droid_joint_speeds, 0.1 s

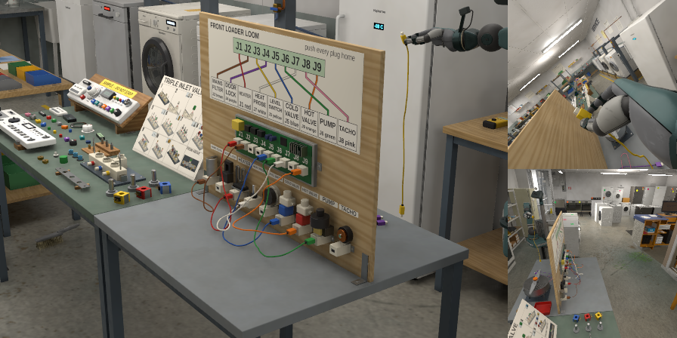R joints -68 -16 112 4 86, 225 507 611, -27 95 -18, 96 27 -5, 5, tips 16 32 124, 16 60 125, 7 45 63. Torso joints 668. Base. Camera -2015 300 995, 90 27 -33, 28 -96 -1

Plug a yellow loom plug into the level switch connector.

[0.00, 0.00, 0.00, 0.00, 0.00, 1.00, 0.000, 0.000, 0.000, 0.000, 0.000, 0.000, 0.000, 0.000, 0.000, 0.000, -0.055, 0.000, -0.07]
